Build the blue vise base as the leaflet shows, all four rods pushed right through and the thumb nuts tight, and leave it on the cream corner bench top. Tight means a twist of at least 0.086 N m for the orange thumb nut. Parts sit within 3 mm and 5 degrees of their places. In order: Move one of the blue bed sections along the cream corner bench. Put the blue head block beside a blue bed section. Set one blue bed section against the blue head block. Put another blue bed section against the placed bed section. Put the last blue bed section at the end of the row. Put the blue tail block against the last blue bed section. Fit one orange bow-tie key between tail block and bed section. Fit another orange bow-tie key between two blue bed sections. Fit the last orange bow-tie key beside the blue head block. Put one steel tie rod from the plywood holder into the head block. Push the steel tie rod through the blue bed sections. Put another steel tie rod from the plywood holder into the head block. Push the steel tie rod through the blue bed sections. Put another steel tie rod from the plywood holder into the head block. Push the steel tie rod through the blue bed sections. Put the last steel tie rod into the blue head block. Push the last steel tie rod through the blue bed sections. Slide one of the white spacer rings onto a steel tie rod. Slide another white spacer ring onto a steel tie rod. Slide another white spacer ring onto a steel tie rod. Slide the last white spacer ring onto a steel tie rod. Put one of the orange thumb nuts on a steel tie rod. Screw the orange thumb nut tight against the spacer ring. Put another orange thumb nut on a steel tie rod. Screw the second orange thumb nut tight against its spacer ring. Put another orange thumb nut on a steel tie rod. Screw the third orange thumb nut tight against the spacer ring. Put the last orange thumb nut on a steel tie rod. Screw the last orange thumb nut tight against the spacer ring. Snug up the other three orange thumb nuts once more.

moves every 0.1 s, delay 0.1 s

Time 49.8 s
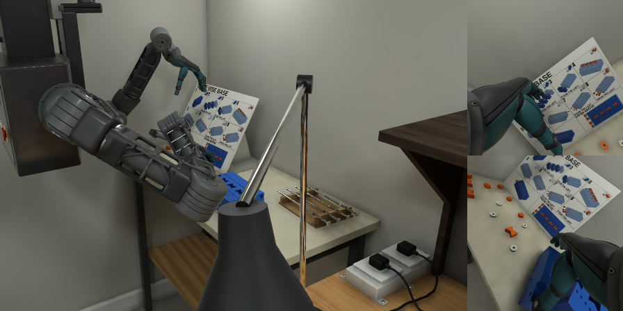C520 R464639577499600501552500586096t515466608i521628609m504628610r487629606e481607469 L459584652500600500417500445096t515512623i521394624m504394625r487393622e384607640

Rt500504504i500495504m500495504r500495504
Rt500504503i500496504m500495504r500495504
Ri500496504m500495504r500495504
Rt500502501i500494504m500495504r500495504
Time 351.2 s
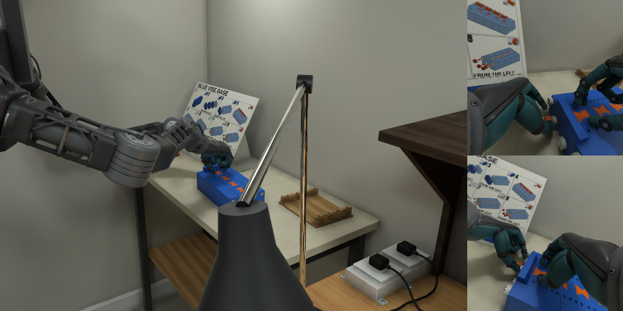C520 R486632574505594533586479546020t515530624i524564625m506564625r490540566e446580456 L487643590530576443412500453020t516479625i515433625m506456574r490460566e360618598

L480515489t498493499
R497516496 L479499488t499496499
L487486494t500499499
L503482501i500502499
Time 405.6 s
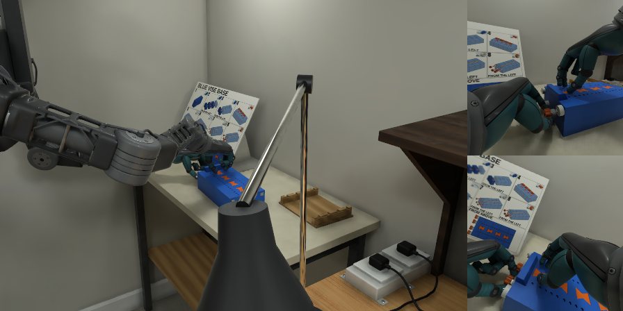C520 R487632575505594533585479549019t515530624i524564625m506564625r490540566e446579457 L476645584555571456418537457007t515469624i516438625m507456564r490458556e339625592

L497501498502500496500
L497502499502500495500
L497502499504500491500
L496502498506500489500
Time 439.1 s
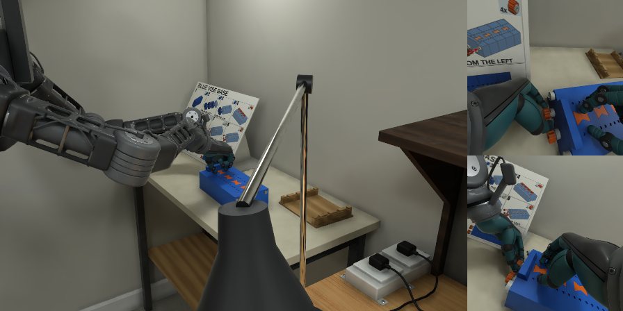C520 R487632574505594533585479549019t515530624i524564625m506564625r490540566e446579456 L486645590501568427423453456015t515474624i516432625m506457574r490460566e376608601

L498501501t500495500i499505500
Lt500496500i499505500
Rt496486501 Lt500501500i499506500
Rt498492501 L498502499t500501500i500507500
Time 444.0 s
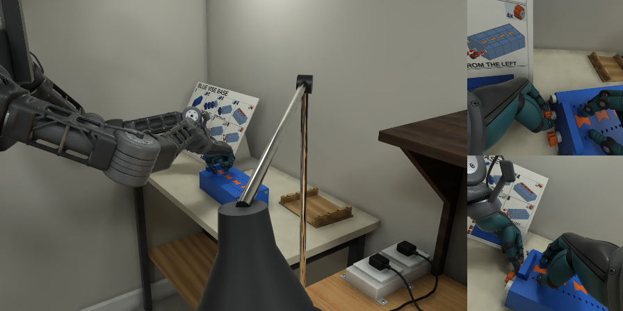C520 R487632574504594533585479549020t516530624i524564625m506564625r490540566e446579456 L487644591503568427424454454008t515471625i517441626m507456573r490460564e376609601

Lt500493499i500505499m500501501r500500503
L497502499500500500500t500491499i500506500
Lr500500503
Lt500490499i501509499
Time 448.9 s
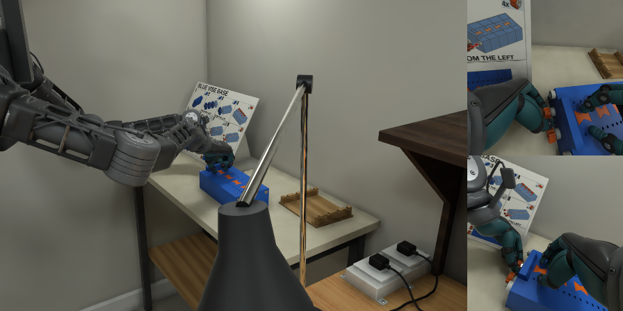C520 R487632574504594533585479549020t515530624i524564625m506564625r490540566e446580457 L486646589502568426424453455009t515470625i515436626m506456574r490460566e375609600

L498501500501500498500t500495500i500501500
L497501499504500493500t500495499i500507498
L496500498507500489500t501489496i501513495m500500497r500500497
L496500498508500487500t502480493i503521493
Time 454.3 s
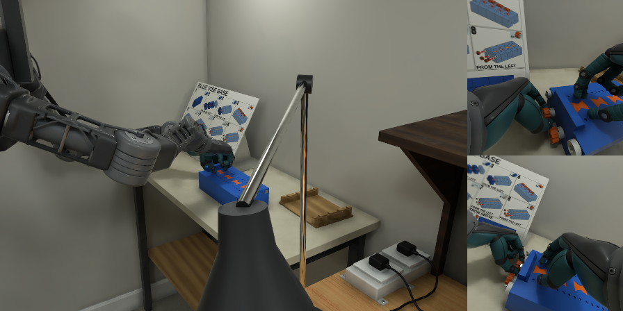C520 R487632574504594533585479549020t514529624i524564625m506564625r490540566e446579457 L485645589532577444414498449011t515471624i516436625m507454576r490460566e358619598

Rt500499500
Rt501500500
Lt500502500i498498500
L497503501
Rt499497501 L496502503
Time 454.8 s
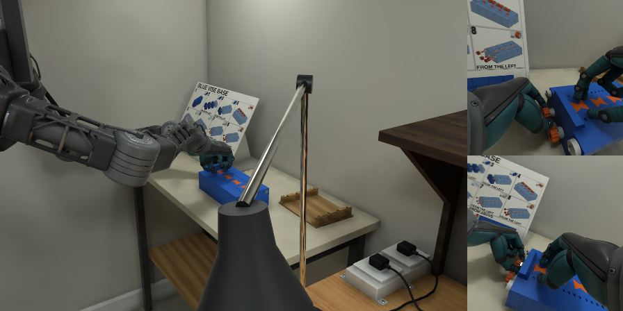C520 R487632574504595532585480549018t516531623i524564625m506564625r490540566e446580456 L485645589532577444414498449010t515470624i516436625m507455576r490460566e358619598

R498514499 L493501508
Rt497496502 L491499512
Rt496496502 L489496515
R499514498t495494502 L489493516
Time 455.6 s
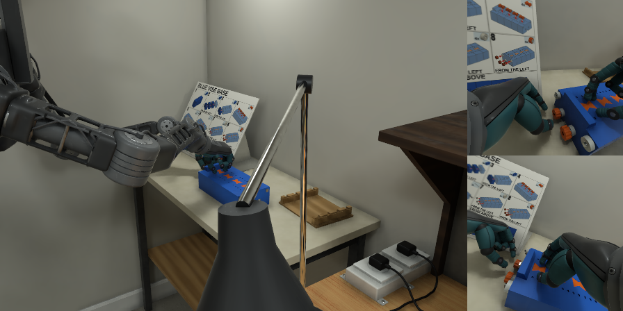C520 R487633574504594533585480548017t517532624i524564625m506564625r490540566e446580457 L481643596532577444414498449012t515473624i515434625m506456574r490460566e355618602

Rt494491502
hold
Rt493490502
R498515497
L498500500t500503500i500497500
Rt493489501 L495492505502500502500i500496500
Rt492489501 L490480513505499505500t500503500
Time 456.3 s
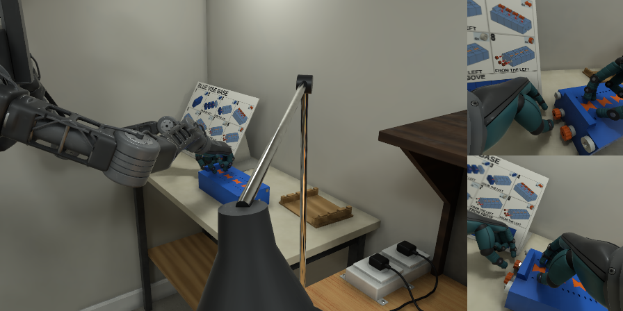C520 R487632574504594533585479548018t516532624i524564625m506564625r490540566e446580457 L481643596531577444414498449015t515474624i516433625m506456574r490460566e355618602

Rt492488501 L487472518507497506500
L486471518506497506500
Rt492488502 L489481512504498505500
Rt492487502 L494492505
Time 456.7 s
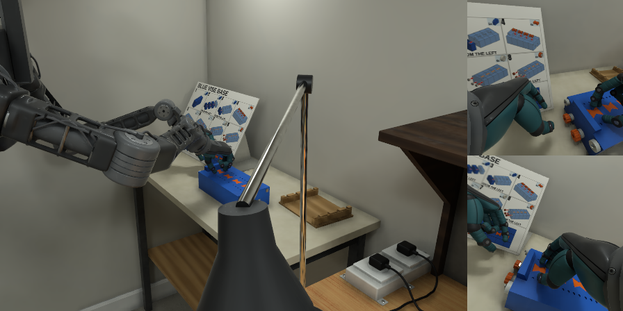C520 R487632575504594533585479548018t516532624i524564625m506564625r490540566e446580457 L476632604527584453416496445018t515476624i516430625m506456574r490460566e354616607

Rt492487502
hold
Rt492487501
hold
L499501499
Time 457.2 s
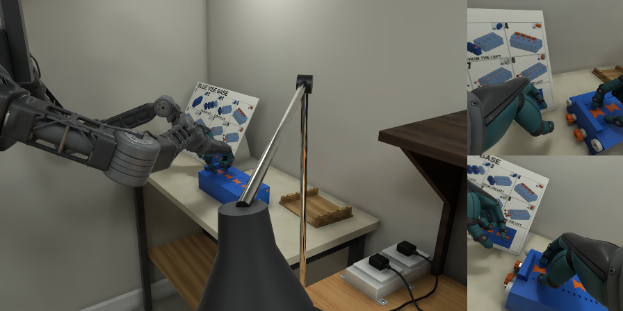C520 R487632575504594533585479549019t514530624i524564625m506564625r490540566e446580457 L475631604526585453417495445018t515476624i516430625m506457574r490460566e355615608

L499501498
Rt493486501 L499501498
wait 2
Rt494486502
L498501501501500500500
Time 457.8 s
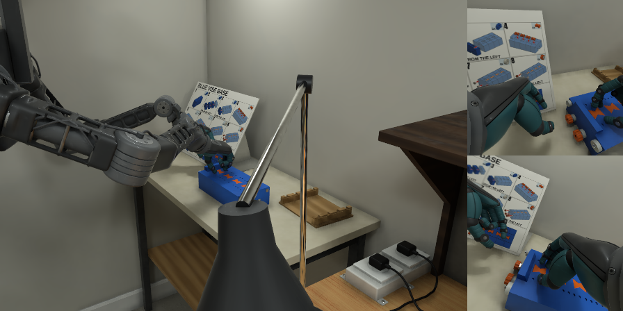C520 R487632575504594533585479549020t514530624i524564625m506564625r490540566e446580457 L476631604526585453417495445018t515476624i516430625m506457574r490460566e355615608

L495502507504500501500e499501499
Rt494485502 L491502517510499502500e498503496
L486503528515498504500e497504493
L479503539519496507500e496505491
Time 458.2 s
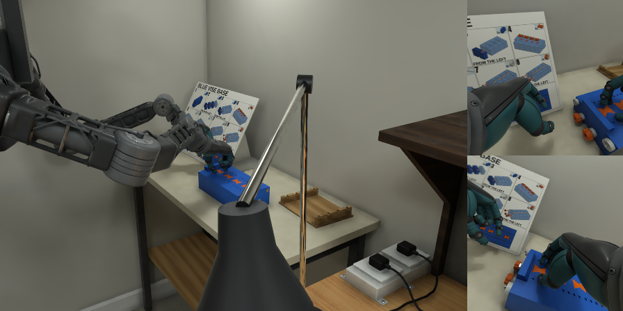C520 R487632575504594533585479549019t514530624i524564625m506564625r490540566e446580457 L474631610525589462417500444018t515476624i516430625m506457574r490460566e354616607

L471503549522494510500e496507489
L462502555524492513500e495508487
Rt495485501 L452502558524490517500e494508486
L444500557522489519500e494507486
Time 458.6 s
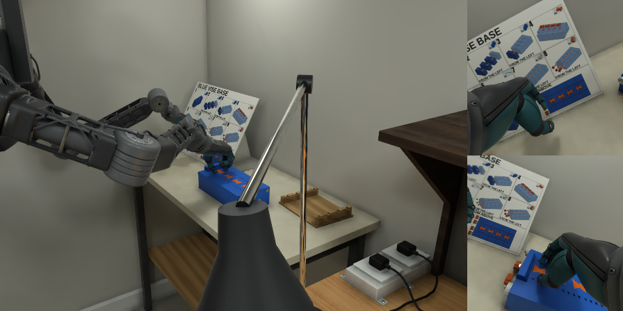C520 R487632575504594533585479549020t515530624i524564625m506564625r490540566e446580457 L460632633512599495422506437018t515476624i516430625m506457574r490460566e352619603

L438499553519488520500e494507486
L437498545516487521500e494506487
L441498534512488520500e495505489
Rt495485502 L450498524509490516500e496504491
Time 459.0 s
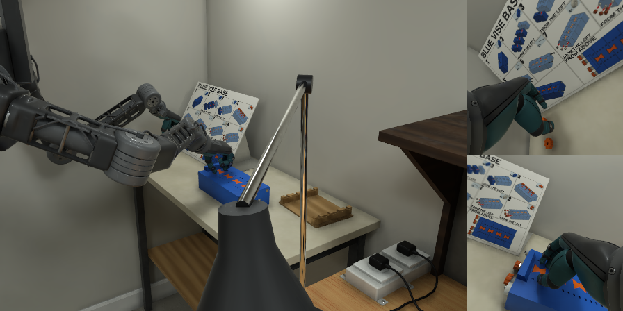C520 R487632575504594533585479549020t515530624i524564625m506564625r490540566e446580457 L434631655483596520433503426018t515476624i516430625m506457574r490460566e350622597

L463499515506492512500e497503493
L479499507503496507500e499501497
Rt495484502 L491499502
hold
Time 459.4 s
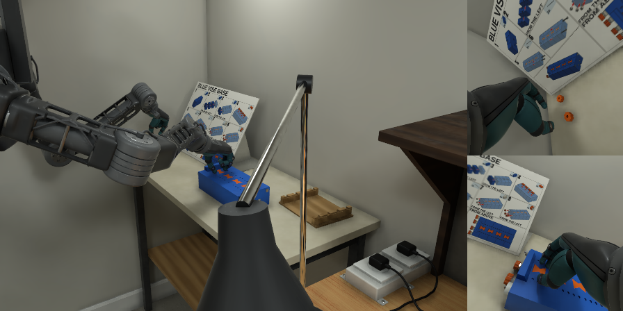C520 R487632575504594533585479549020t515529624i524564625m506564625r490540566e446580457 L421630661468592524440500420018t515476624i516430625m506457574r490460566e348623594

hold
R497505495 L499525499500499501500e487500507
R500493493t496485501 L499545499e481502505
R511485483500499502500t496486501 L497536499
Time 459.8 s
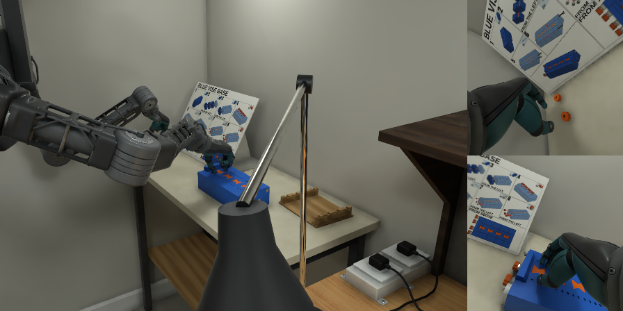C520 R487631574504595532585480548024t513525626i524564625m506564625r490540566e446579457 L421637662467591524440499420018t515476624i516430625m506457574r490460566e346623595

R527482471500498505500t500499500 L499513498
R543487461500498507500t503510499
R548495456501497508500t504512499e505481475
R548500453501497508500t503509499
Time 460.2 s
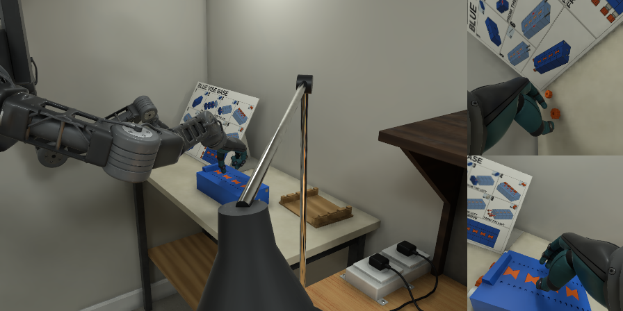C520 R501626559494595532585488551025t514525625i524564625m506564625r490540566e449572446 L421642661467591524440499420018t515476624i516430625m506457574r490460566e343623595

R550500452500497508500
R550501453500497509500
R546504457501497508500
R531522470500497506500
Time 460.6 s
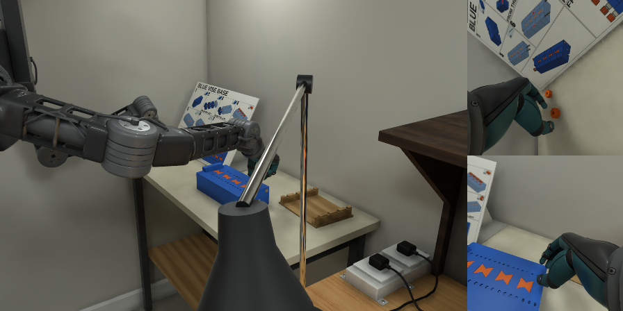C520 R520626541483593532584497554021t515529625i524564625m506564625r490540566e449569443 L421642661467591524440499420018t515476624i516430625m506457574r490460566e343623595

R515537485500498503500
R502533499
R497517505
R497505505
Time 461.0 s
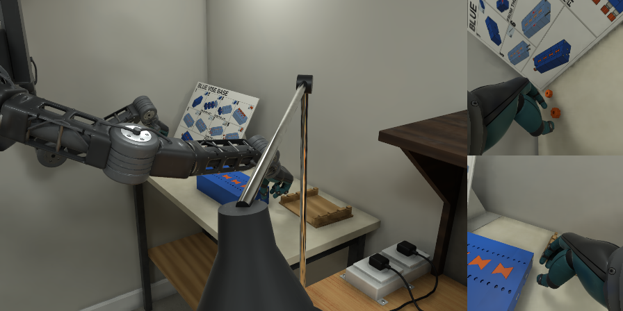C520 R525638536479592532583500556021t515529625i524564625m506564625r490540566e448575450 L420642661467591524440499420018t515476624i516430625m506457574r490460566e343623595

R499502501
hold
hold
hold
hold
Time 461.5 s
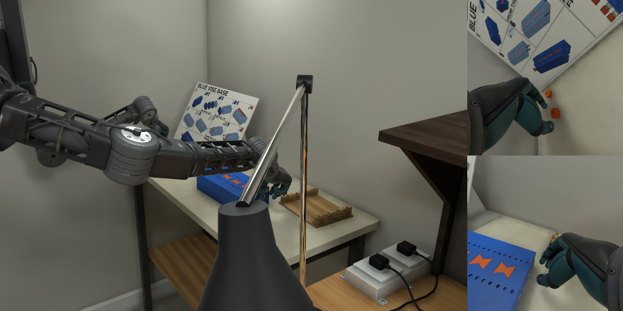C520 R525638537479593532583500556021t515529625i524564625m506564625r490540566e448575450 L421642661467591524440499420018t515476624i516430625m506457574r490460566e343623595

hold
L501500501
hold
L501499501
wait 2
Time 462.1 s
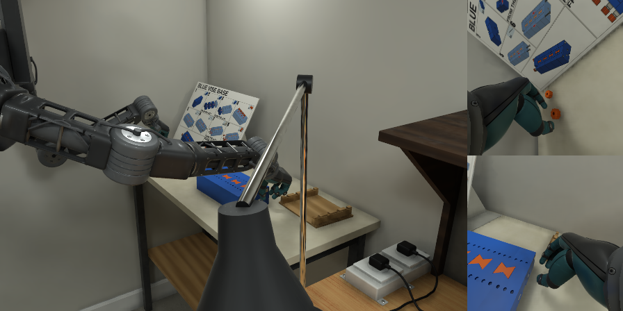C520 R525638537479593532583500556021t515529625i524564625m506564625r490540566e448575450 L421642661467591524440499420018t515476624i516430625m506457574r490460566e343623595

hold
L502506500
L503511500
L502513499
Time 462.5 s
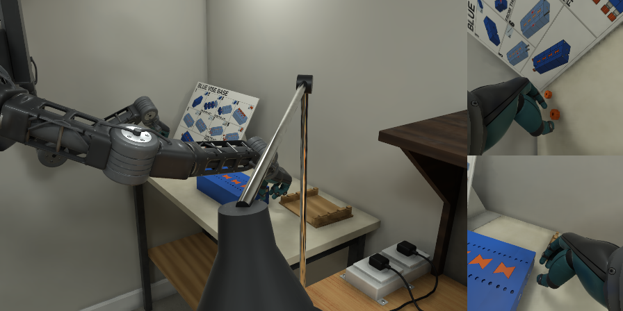C520 R525638537479593532583500556021t515529625i524564625m506564625r490540566e448575450 L422644661467591524440499420018t515476624i516430625m506457574r490460566e343623595

L501512499
L500509500
hold
hold
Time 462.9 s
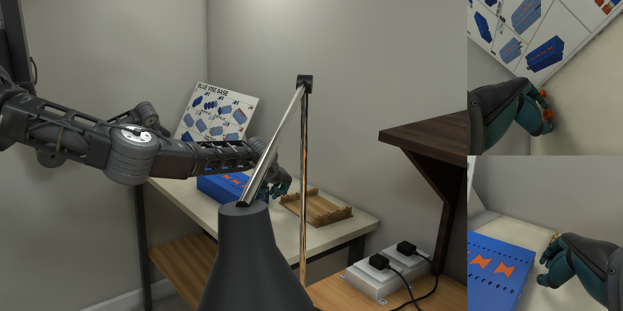C520 R525638537479593532583500556021t515529625i524564625m506564625r490540566e448575450 L422648661467591524440499420018t515476624i516430625m506457574r490460566e343624594

Lt500495500i499504500
hold
Lt500495500i500505500
Lt500496500i500505500
Lt500496500i501505500
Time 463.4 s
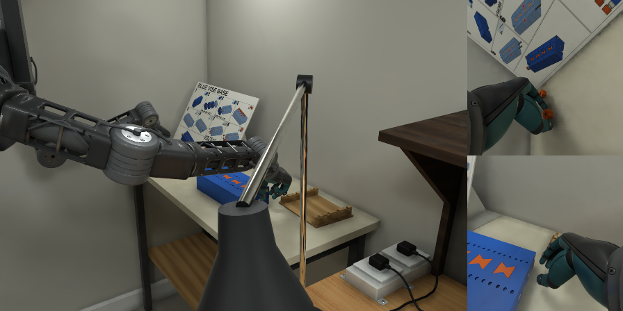C520 R525638537479593532583500556021t515529625i524564625m506564625r490540566e448575450 L422648661467591524440499420012t515471624i515434625m506457574r490460566e343624594

R500500500 Li501506500
Lt500499500i500503499
Lt501495499i501507498m500500499r500500499
Lt501492498i501509497m500500497r500500497
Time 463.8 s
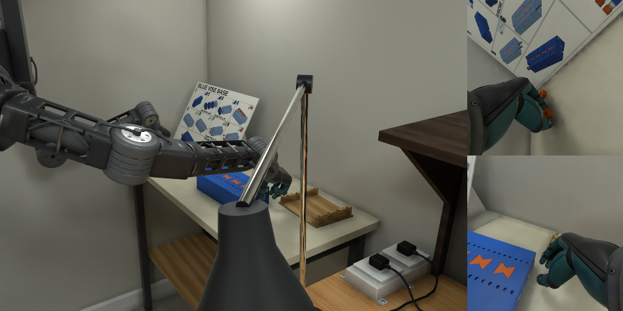C520 R525638537479593532583500556021t515529625i524564625m506564625r490540566e448575450 L422648661467591524440499420008t515470625i515437626m506457574r490460566e343624594

Lt501495498i501505498
Lt500497499i500503499m500500497r500500497
Lm500500497r500500497
Lm500500497r500499498
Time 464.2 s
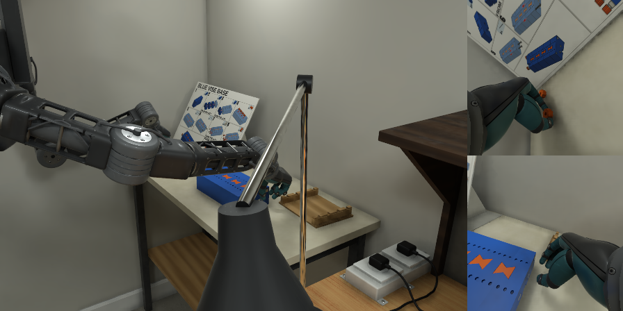C520 R525638537479593532583500556021t515529625i524564625m506564625r490540566e448575450 L422648661467591524440499420008t515470624i515437625m506456571r490460562e343624594

L501499499
R500499502500498501500 L505492495498500498500
R500497505500496501500 L512485489494500496500e510498502
R499497506 L527484477488500492500e516496505
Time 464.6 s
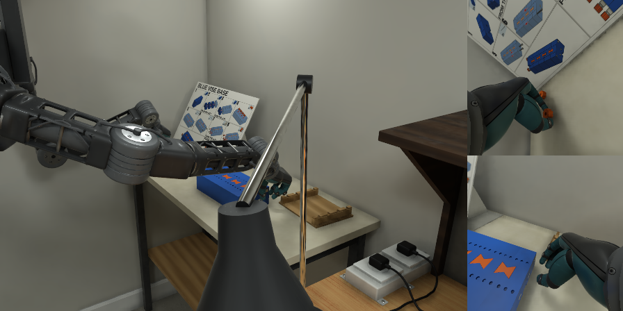C520 R525638537478592531582500557021t515529625i524564625m506564625r490540566e448575451 L423646660468592522440499420008t515470624i515437625m506456568r490459560e343624594

R498499505 L539489465482499488500e521495506
R497500503500499500500 L545492457478498486500e523494505
R498500503 L546493455477498485500e521493505
L546493457478498485500t501495499i501505499m500500499e518493505
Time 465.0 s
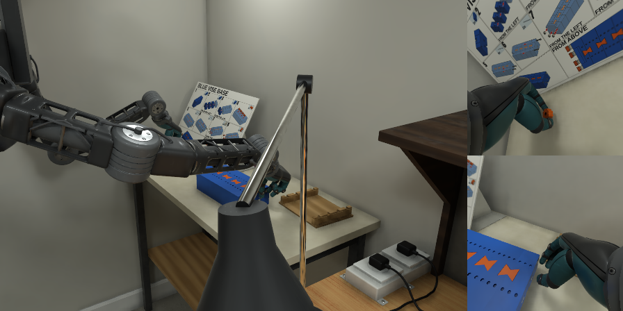C520 R524637539477592531580500560021t515529625i524564625m506564625r490540566e448575453 L443641641488599492440486421008t515470624i515437625m506456568r490459560e354621596

R499500501 L545494457478498485500t501494499r500500499e516493505
L545494457478499485500t501493498i501506498m500499498r500499498e514494504
L546494457477499485500t500493498i501507498m500499497r500499498e513494503
L546495457477498484500t500492498i501508498r500499498e513495502
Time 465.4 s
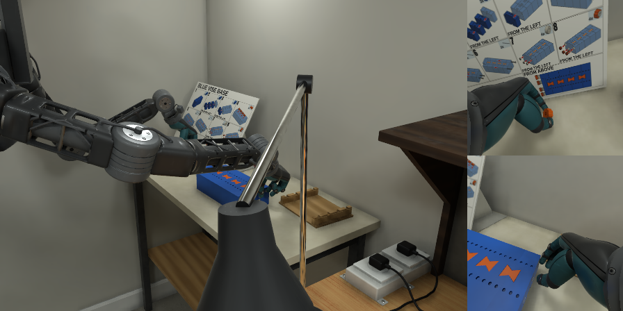C520 R524637539477592531580500559021t515529625i524564625m506564625r490540566e448575453 L460639623506593464438476426008t516469624i516437625m507456566r490458559e359619598

L546495456478498484500t500493498m500500498r500499498e512495500
L544497457479498486500m500500498e511495500
L540499461481498487500e510494503
L529503472488499491500e507496501
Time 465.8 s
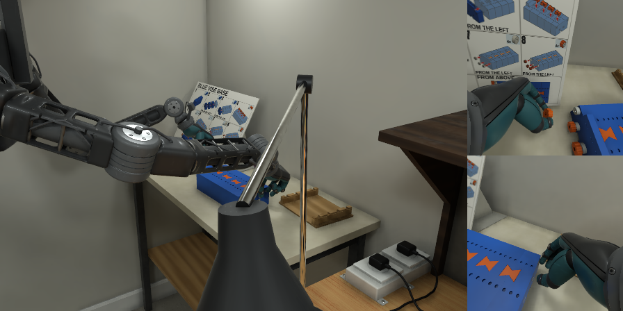C520 R524637539477592531580500559021t515529625i524564625m506564625r490540566e448575453 L480636604524574438434466433008t515469624i515438625m507455563r490457557e365616598

L516506483e504497502
L507504491499499499500e501499502
Lt500495499i500505499
Lt500497499i500503499m500500502r500501501
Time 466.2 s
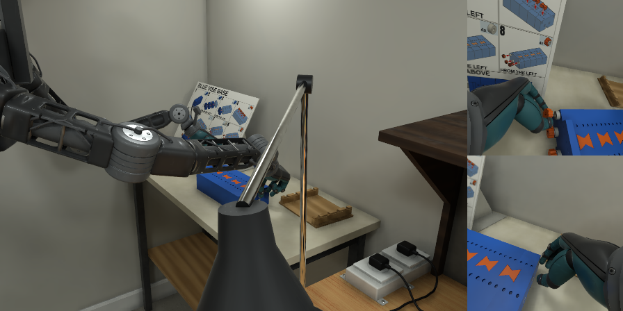C520 R524638539477592531580500559021t515529625i524564625m506564625r490540566e448575453 L486637597529568433433465435008t515469624i515438625m507455563r490457557e367614600

Lm500501503r500501502
Lm500501504r500501502
Lr500501502
hold
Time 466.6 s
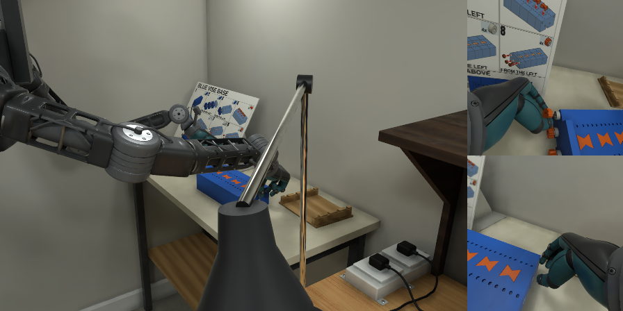C520 R524637539477592531580500559021t515529625i524564625m506564625r490540566e448575453 L486637597529568433433465435008t515469624i515437625m507456566r490458559e367615600

hold
hold
L500500498499501500500
L500500497498502499500
L501500496
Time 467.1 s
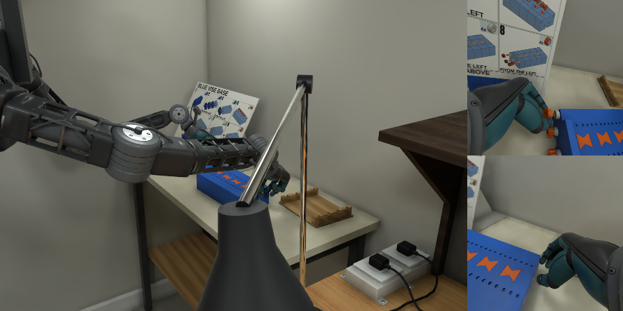C520 R524637539477592531580500559021t515529625i524564625m506564625r490540566e448575453 L486637596528567432431465436008t515469624i515437625m507456567r490459560e367615599

L502501496499501500500
hold
L501502499
L500503500
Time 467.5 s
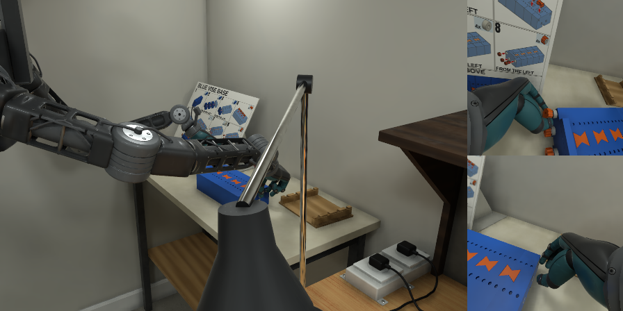C520 R524637539477592531580500559021t515529625i524564625m506564625r490540566e448575453 L487637595528567431431464437008t515469624i515437625m507456567r490459560e368614599

L501504499
hold
L501501498
hold
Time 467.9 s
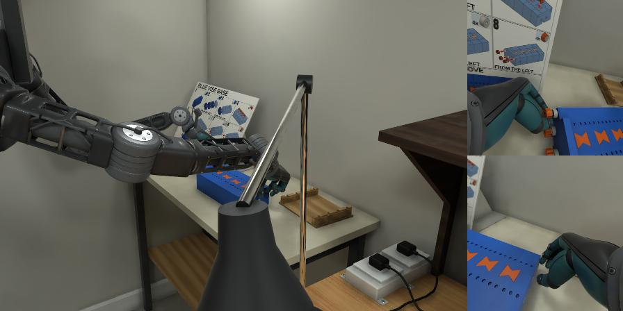C520 R524637539477592531580500559021t515529625i524564625m506564625r490540566e448575453 L487638595528567431431464437008t515469624i515437625m507456567r490459560e368614599

hold
hold
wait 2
L499500500507500491500t501494499i501508498
L498500499514500482500t501493499i501509498m500499498r500499498
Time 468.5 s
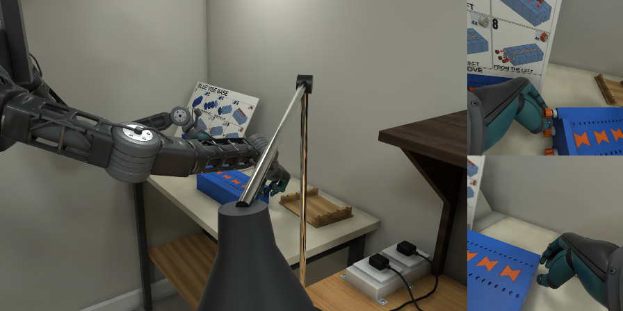C520 R524637540477592531580500559021t515529625i524564625m506564625r490540566e448575453 L487638594528567431431464437008t515469624i515437625m507456567r490459560e368615599

L497501497517500477500t502491498i501509497
R500498499 L497501498516500478500t501493498i501508498m500500498
R503486497 L498501498510500486500t500498499i500503499m500501501r500501501
R502473497500500499500e505486488 L500501499504499494500t499502500i500499500r500501502
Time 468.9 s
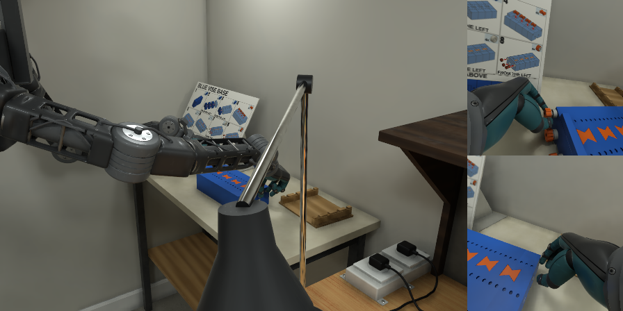C520 R524637539477592531580501559021t515529625i524564625m506564625r490540566e448574452 L487638594550569447425503434007t516468624i515437625m507456565r490458558e355621595

R490470509500501497500e505484482 L501500500t499504500i500497500m500500502
R474475525500501494500e503486482 L501500500500500501500t499504500i500496500
R459486539500500492500e502491489 L501499501497503509500t500503500i500497500
R451495546501500491500e502496499 L503497502494506518500i500498500m500500502r500501502
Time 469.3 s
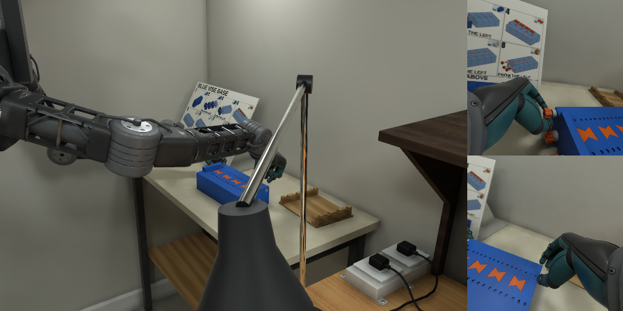C520 R517626545483594531581495559021t515529625i524564625m506564625r490540566e450569446 L487639594550569448425504434013t515472624i515433625m507456567r490459560e356620596

R449499550501500491500 L506494502492508522500m500501504r500501504
R450501549501500491500 L505495502492508521500t501501501r500501505
R453508544501501491500 L502497500495505514500m500501503
R460514537501501492500 L500499500t500501500m499500502r500500502
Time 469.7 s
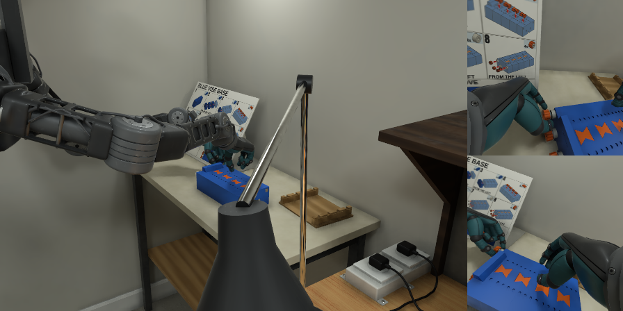C520 R496626566496595532579484559021t515529625i524564625m506564625r490540566e449572451 L488637594523574436422475443015t515474624i515432625m507457571r490460564e369612602

R476517522 Lm499500502
R493517507 Lr500500501
R502511499 Lm500499502
hold
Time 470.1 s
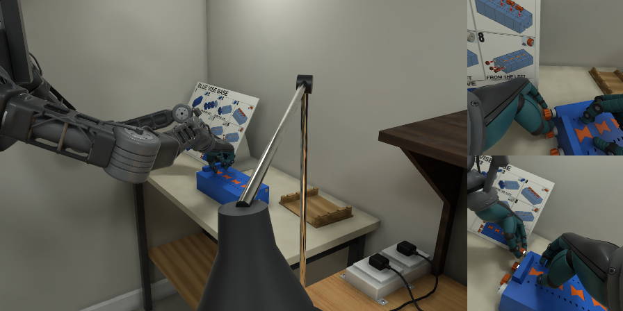C520 R488632574501595533579479558020t515529625i524564625m506564625r490540566e447577455 L488637594521574436422473444015t515475624i515432626m506458573r490460566e369612602

hold
hold
Rt499499500
R500505499t498499500
R500508499
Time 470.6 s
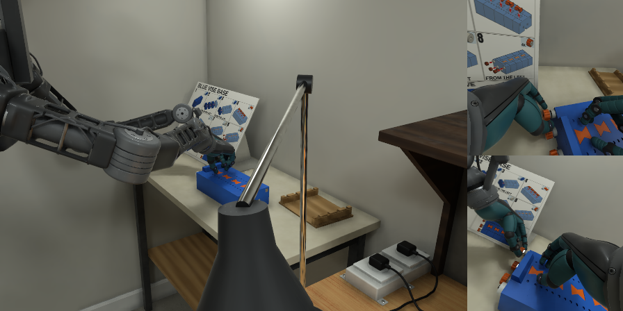C520 R488632574501595533579479558019t516530624i524564625m506564625r490540566e447577455 L488637594521574436422473443016t515475624i515432626m506457574r490460566e369612602

R501510499
R501512499t498498500
R500512499
Rt497497501
hold
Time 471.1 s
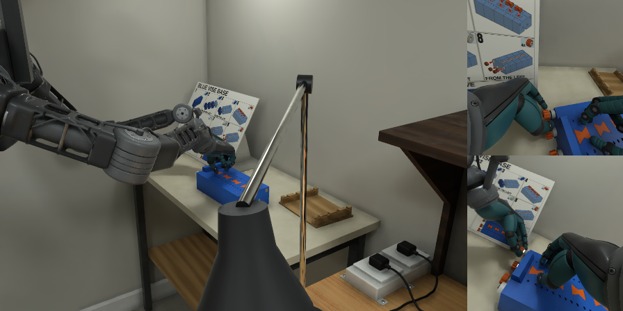C520 R488632574501594533579479558018t516531623i524564625m506564625r490540566e447578455 L488637594521574436422473443016t515475624i515432626m506457574r490460566e369612602

Rt497496502
Rt497495502
R500512498 L502499503
R500514498t497494502 L508496507
Rt496494502 L509501507
Rt496493502 L502514502
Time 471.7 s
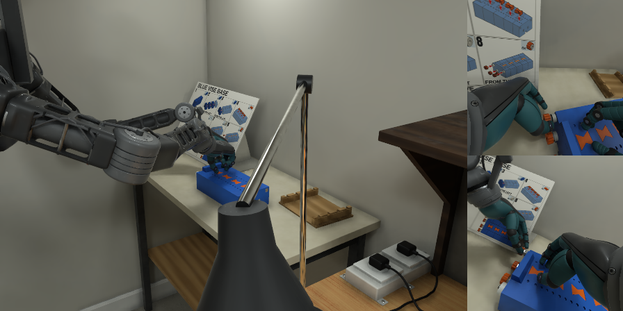C520 R488632574501594533579479558018t516531624i524564625m506564625r490540566e447578455 L491636596521574436422473444017t515476624i515432625m506457574r490460566e371611602

L490517494t500498500
Rt496493501 L479508487t499496500
Rt495492501 L482492488t500496500
R499513499499500499500t495491501 L493481496t500499500
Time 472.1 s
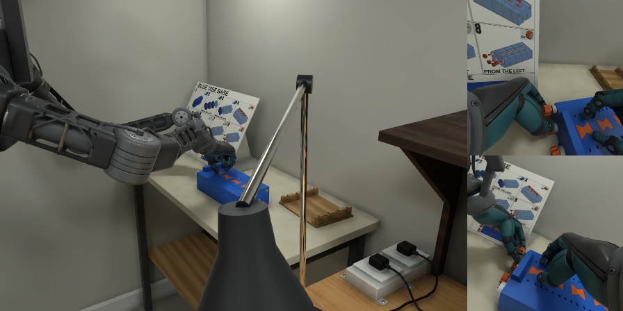C520 R488632574501594533579479558017t516532624i524564625m506564625r490540566e447578455 L486640593521574436422473443016t515475624i515432625m506456574r490460566e368613601

R499513499 L507483505
Rt495490502 L517493513i501507499
L514509512i501505499
Rt495490502 L504520504i500501500
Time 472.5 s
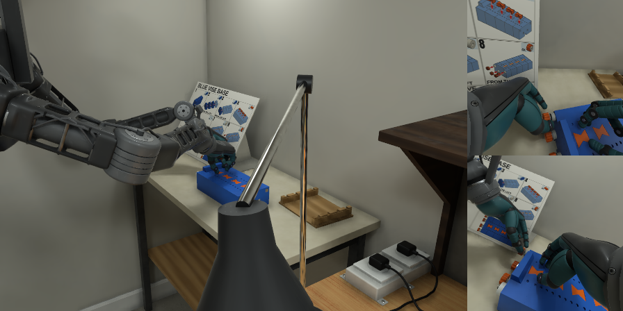C520 R488632574501594533579479558019t516531624i524564625m506564625r490540566e447578455 L490636596521574436422473444016t515474624i515431625m506456574r490460566e371611602

R498515498 L491519494
L480510486
Rt495490501 L482493487t499495499
Rt494489501 L492481496t500499500
